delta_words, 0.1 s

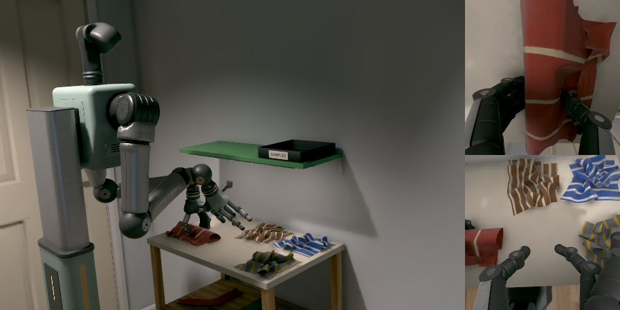R -54 574 1767, 35 88 34, 70 0 -71, 40, tips 0 -30 145, 23 102 129, 0 28 147, -23 102 129. L -200 681 1985, 0 100 0, -76 0 -65, 56, tips 0 39 145, 23 -35 147, 0 -35 147, -23 -35 146. Base. Camera 701, -1 18 98, 100 6 0

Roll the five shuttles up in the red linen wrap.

R right 0 open 1t500500500i500500500m500500500r500500500 L right 0 tipaway 0 close 18t500488500i500512500m500512500r500512500 B500500500
